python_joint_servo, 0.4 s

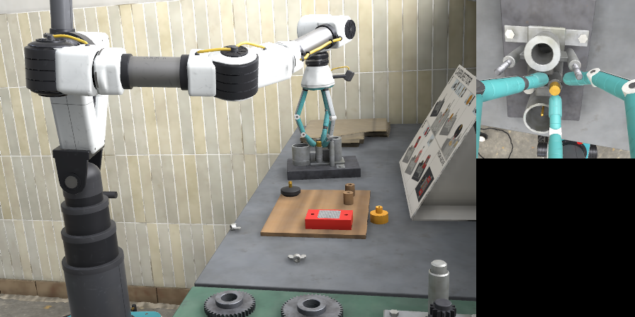R joints 89 4 -72 59 -105 100 -10, 626 105 89, 0 0 -100, -46 -89 0, 21, tips 0 -16 199, 15 8 200, -15 8 199. Torso joints 273. Base. Camera 555 -1408 468, -10 96 -26, 99 8 -7
arm.servo_j([1.555, 0.062, -1.265, 1.024, -1.835, 1.754, -0.180])
arm.gripper.move(0.021)
arm.move_thumb(0.000, -0.016, 0.199)
arm.move_index(0.015, 0.008, 0.200)
arm.move_middle(-0.015, 0.008, 0.199)
torso.move(0.273)
base.move(0.000, 0.000, 0.000)

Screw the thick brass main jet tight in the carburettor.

arm.servo_j([1.555, 0.064, -1.268, 1.033, -1.830, 1.753, -0.235])
arm.gripper.move(0.016)
arm.move_thumb(0.000, -0.016, 0.200)
arm.move_index(0.013, 0.007, 0.200)
arm.move_middle(-0.013, 0.008, 0.200)
